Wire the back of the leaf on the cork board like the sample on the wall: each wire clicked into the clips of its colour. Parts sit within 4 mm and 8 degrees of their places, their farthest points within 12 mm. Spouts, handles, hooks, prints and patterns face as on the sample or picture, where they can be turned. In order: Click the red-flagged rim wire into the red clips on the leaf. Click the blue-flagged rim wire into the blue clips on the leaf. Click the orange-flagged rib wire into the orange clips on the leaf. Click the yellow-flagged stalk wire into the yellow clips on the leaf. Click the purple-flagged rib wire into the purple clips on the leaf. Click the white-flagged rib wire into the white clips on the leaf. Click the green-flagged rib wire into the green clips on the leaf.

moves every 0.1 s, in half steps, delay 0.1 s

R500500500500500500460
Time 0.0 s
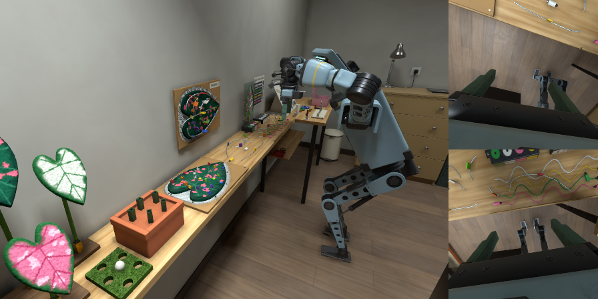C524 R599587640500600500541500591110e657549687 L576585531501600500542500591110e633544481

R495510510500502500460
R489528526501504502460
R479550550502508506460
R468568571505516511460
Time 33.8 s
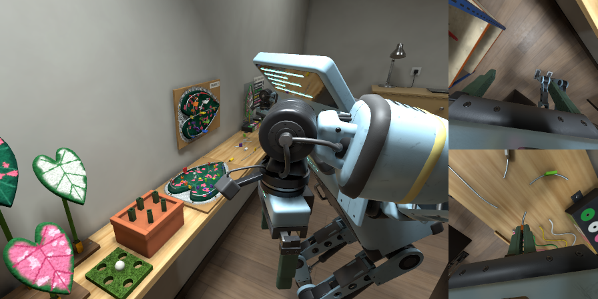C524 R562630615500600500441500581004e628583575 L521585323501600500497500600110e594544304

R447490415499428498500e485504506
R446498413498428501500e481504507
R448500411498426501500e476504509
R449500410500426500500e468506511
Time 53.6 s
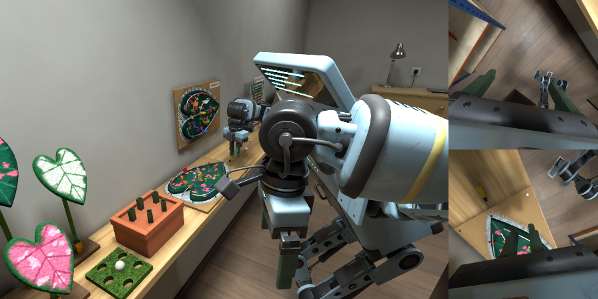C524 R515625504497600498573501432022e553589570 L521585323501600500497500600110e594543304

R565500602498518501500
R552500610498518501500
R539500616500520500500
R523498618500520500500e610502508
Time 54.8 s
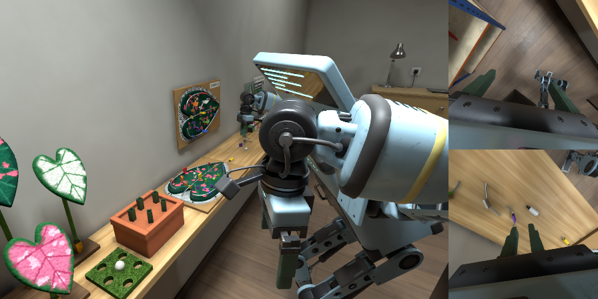C524 R527628576493600497538500408022e607589581 L521585323501600500497500600110e594543304

R493538510
R496526501501500502500e500506500
R500514500
R500506500
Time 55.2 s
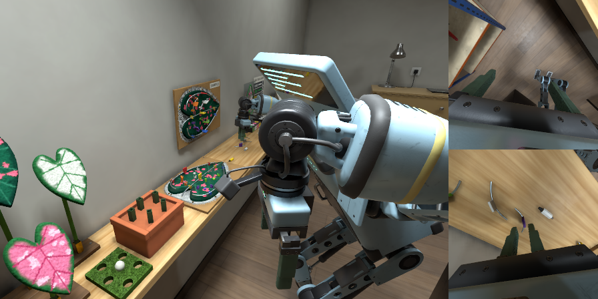C524 R526636580493600498536500407022e606589581 L521585323501600500497500600110e594544305

hold
hold
hold
R499514496
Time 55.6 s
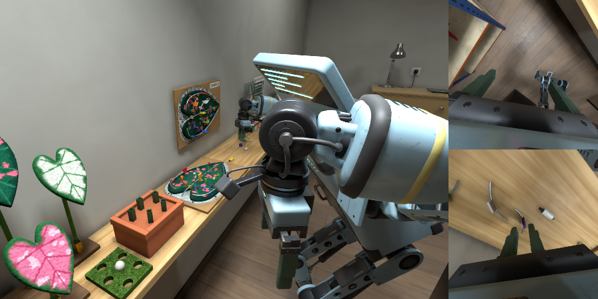C524 R526637580493600498536501407022e606590581 L521585323501600500497500600110e594544305

R500528494
R501534496
R499532498
R500524500
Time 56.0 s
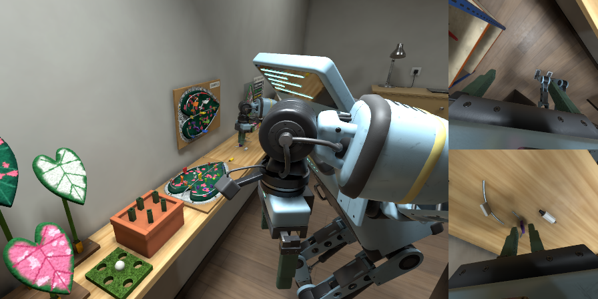C524 R525643579493600498536500407022e607590581 L521585323501600500497500600110e594544305

R500514500
hold
hold
R500500500500500500478
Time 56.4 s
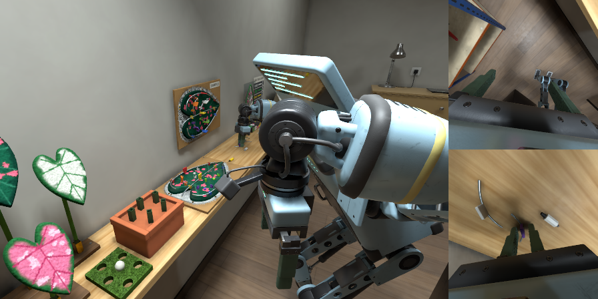C524 R525645579493600498536500407022e607589581 L521585323501600500497500600110e594544305

hold
hold
hold
hold
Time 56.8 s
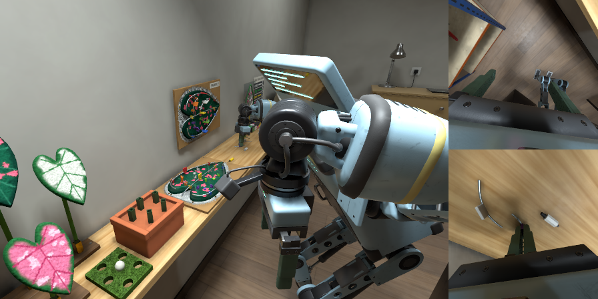C524 R525645579493600498536500407004e607589581 L521585323501600500497500600110e594544305

hold
R500476500
R502452499498500501500
R505440490498502501500
R509440474e498506501
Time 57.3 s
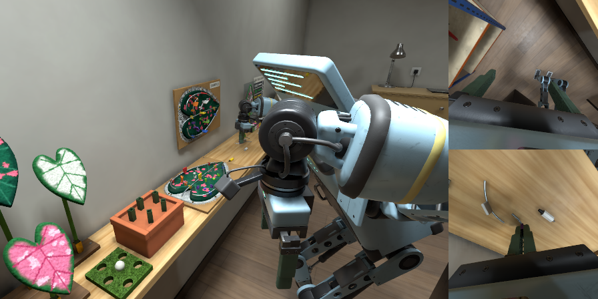C524 R526639579492600497536500407004e607589581 L521585323501600500497500600110e594544305

R516448448499504498500
R523460419499508498500
R527478397500508500500
R523490385500508500500
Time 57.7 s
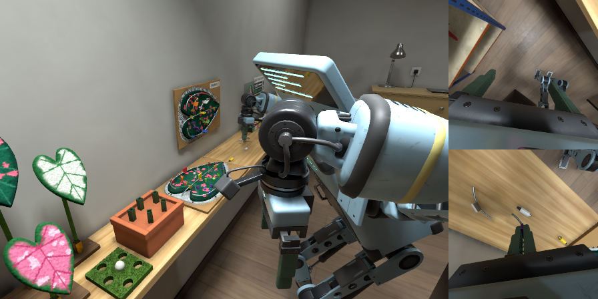C524 R530628565492600498532500405004e608590581 L521585323501600500497500600110e594543304

R513496380498510499500
R503500379498510499500
R492502377498510499500
R482500378498508501500
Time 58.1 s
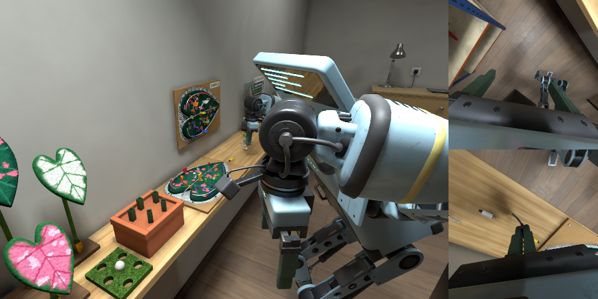C524 R532627543492600498526500403004e602589582 L521585323501600500497500600110e594543304

R470500382498508501500
R461500384499510498500e357502474 Le500500500
R452500389500510500500e355496460
R443498394500508500500e359498445
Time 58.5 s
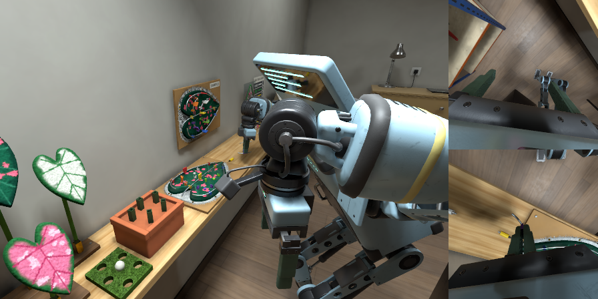C524 R525627514492600499518500402004e574590579 L521585323501600500497500600110e594543305

R435500396e368498432
R430500399
R424500403
R424500407499500502500
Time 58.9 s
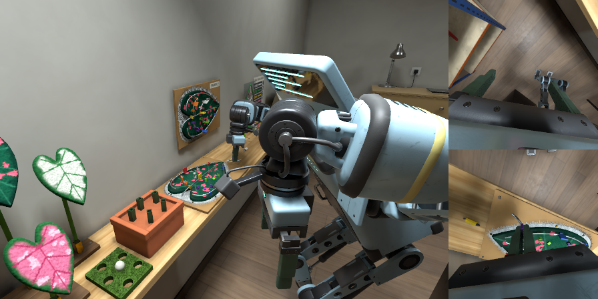C524 R513627494493600499516500401004e545589564 L521585323501600500497500600110e594543305

R422500408
R418500409e431494412
R418502411e441490409
R423504414
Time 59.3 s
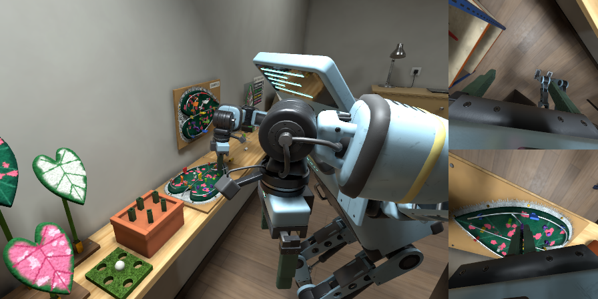C524 R493627471493600499515500401004e527588545 L521585323501600500497500600110e594543305

R437506424
R452512443501500502500
R470516469
R488520489
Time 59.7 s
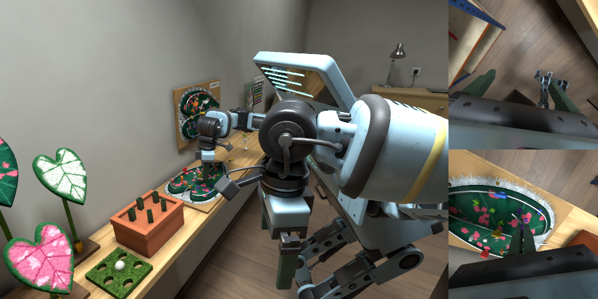C524 R481629456492600499515500401004e518588527 L521586323501600500497500600110e594543304

R498518499
R499512502
R499506502
hold
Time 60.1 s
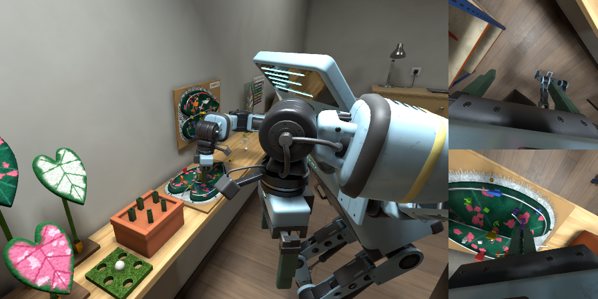C524 R480632455492600499515500401004e517590525 L521585323501600500497500600110e594543304

R500502500
hold
hold
hold
R502504499
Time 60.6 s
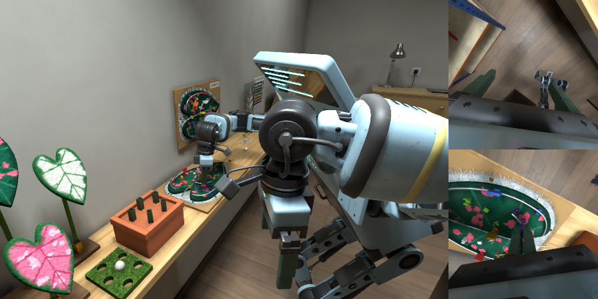C524 R480633455492600499515500401004e517590525 L521585323501600500497500600110e594543304

R503512497
R503516497
R504518499
R502518499
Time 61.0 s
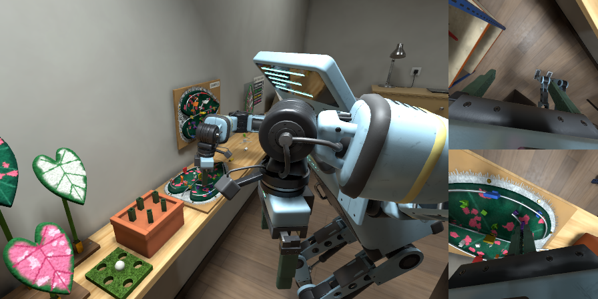C524 R481635455492600499515500401004e517591525 L521585323501600500497500600110e594543304

R500516500500502500500
R498516501
R500520500
R500528500
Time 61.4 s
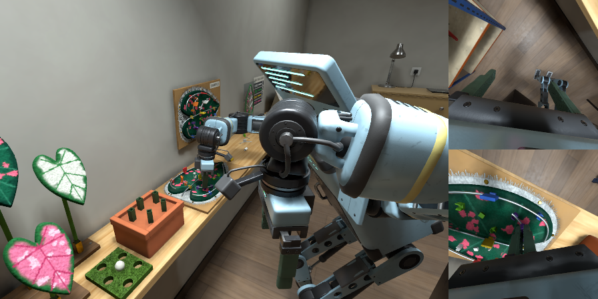C524 R481638455492600499515500401004e517592525 L521585323500600500497500600110e594543304

R500536500
R500540500
R500544500
hold
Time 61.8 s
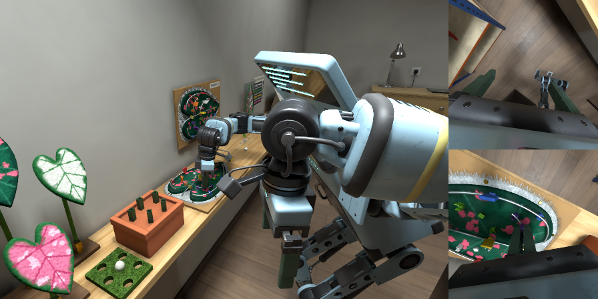C524 R481638455491600498515500401004e517593526 L521585323500600500497500600110e594543304

hold
R500530500
R500516500
R500504500
R500496500
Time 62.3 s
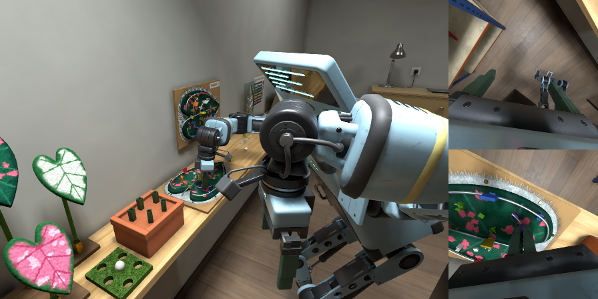C524 R481638455492600499515500401004e517593526 L521586323501600500497500600110e594543304

hold
hold
R499498498499500498510
hold
hold
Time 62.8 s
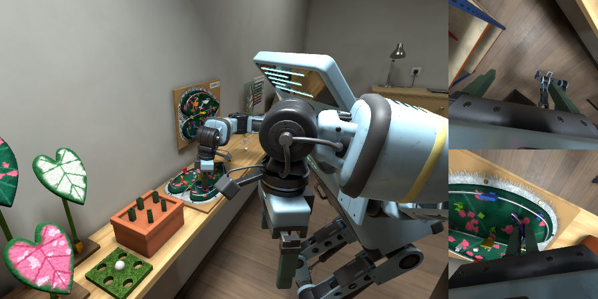C524 R481638455492600498515500401010e517593525 L521585323501600500497500600110e594543304

R501496502
R501478502
R502460506500500500508
R510454526502498499500
